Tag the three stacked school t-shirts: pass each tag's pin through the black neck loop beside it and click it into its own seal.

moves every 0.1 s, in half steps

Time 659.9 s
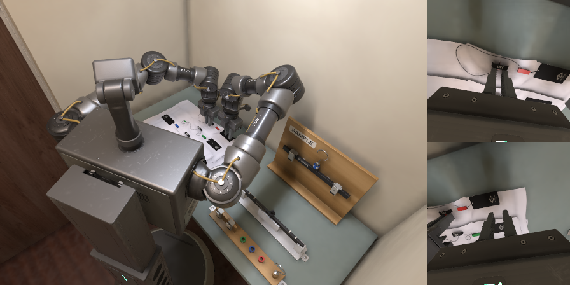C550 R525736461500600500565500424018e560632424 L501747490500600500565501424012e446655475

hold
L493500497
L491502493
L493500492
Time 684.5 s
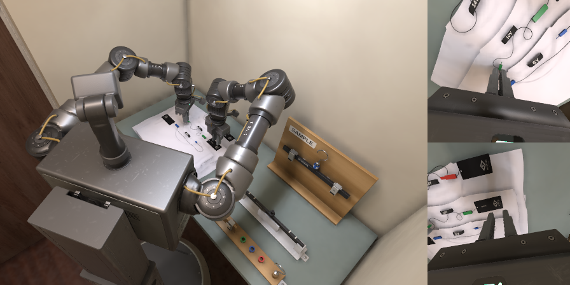C550 R510734449500600500565500424019e551631416 L474740488500600500469500405005e420646466

L525500459499420503500
L523504465501428506500
L523508468499430510500e549512477
L524510469497432514500e560506468
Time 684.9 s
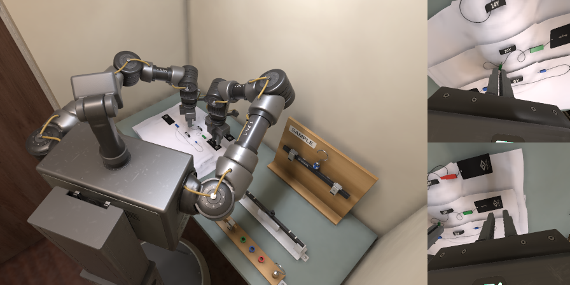C550 R510733450500600500565500424019e551631416 L478741480496600499521500402005e426650464

L523510472495436515500e564506464
L522510475493444516500e562516463
L516508481493454511500e551516465
L511508484493464509500e536510474
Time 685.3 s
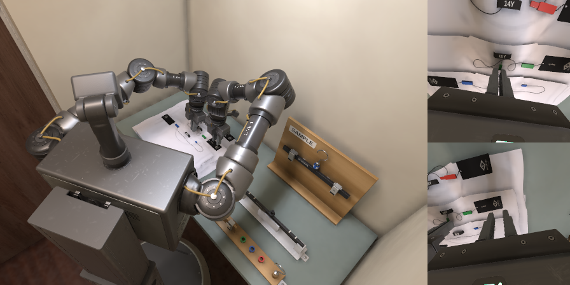C550 R510734449500600500565500424019e551631417 L482743476489599493555500416005e438652457

L507502491496478505500
hold
hold
hold
hold
